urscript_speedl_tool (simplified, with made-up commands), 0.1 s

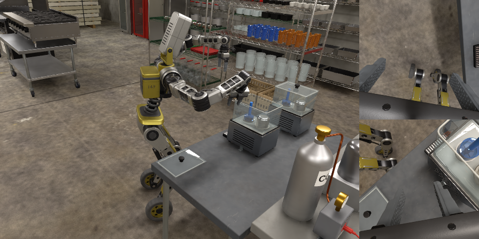R 344 663 1485, -8 91 40, 98 0 21, 50. L 347 618 2043, 0 100 0, 23 0 -97, 110. Base. Camera 998, 2 47 88, 100 -4 0

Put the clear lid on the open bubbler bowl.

right: speedl(in_tool([-0.095, -0.209, 0.087, 0.19, -0.01, -0.43]), a=5)
right: rq_move(139)
left: speedl(in_tool([0.000, 0.000, 0.000, 0.00, 0.00, 0.00]), a=5)
left: rq_move(0)
set_base([0.000, 0.000, 0.00])
